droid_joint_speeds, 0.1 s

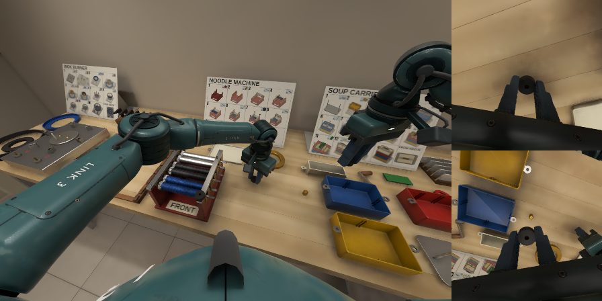R joints 90 70 -71 117 -80 107 -146, 378 -310 225, 0 0 -100, -26 96 0, 24. L joints 86 -10 -105 60 -85 76 24, 470 -110 30, -1 0 -100, 72 70 -1, 24. Torso joints 438. Base. Head 0 42. Camera 113 0 493, 74 0 -67, 0 -100 0

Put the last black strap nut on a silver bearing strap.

[0.00, 0.00, 0.00, 0.00, 0.00, 0.00, 0.00, 1.00, 0.34, 0.07, 0.22, 0.14, 0.18, 0.29, 0.03, 1.00, 0.000, 0.000, 0.000, 0.00, 0.00, 0.00]
